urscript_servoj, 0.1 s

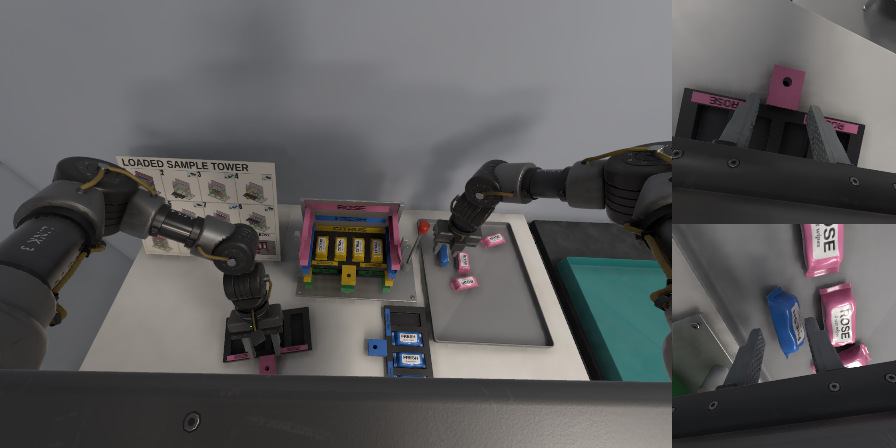R joints 76 32 -120 79 -52 -4 -34, 522 -313 46, 0 0 -100, -13 -99 0, 43. L joints 69 24 -125 109 -53 -1 0, 241 174 48, -49 -8 -87, -16 99 -1, 50. Torso joints 937. Base. Head 1 56. Camera 121 2 771, 56 1 -83, 2 -100 0
servoj([1.3318, 0.5629, -2.0916, 1.3708, -0.8991, -0.0743, -0.6009]) # right
rq_move(155) # right
servoj([1.2085, 0.4139, -2.1746, 1.9007, -0.9323, -0.0194, -0.0058]) # left
rq_move(140) # left
set_torso([0.937])
set_base([0.000, 0.000, 0.0000])
set_head([0.0169, 0.9757])

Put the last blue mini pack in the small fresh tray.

servoj([1.3303, 0.5372, -2.0820, 1.3678, -0.9125, -0.0790, -0.5792]) # right
servoj([1.2085, 0.4145, -2.1748, 1.9005, -0.9320, -0.0191, -0.0067]) # left
